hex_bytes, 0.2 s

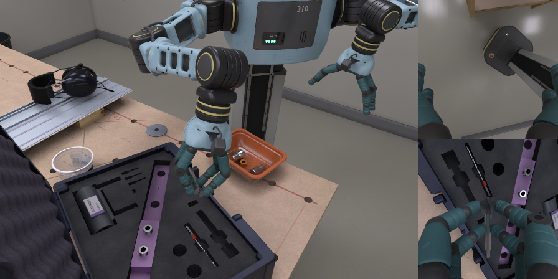R -14 454 459, -18 95 -27, -96 -22 -14, 13, tips 19 -15 130, 19 14 131, -19 9 131, -19 -10 131. L 361 455 802, -16 99 3, -72 -14 68, 112, tips 19 82 121, 19 -82 121, -19 -82 121, -19 82 121. Camera 606, 1 60 80, 100 -2 0

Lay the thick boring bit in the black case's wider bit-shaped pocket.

90775788F7C281762CFFF800800800800800800800800800800800800800800800800800800000800800800800800800800800800800800800
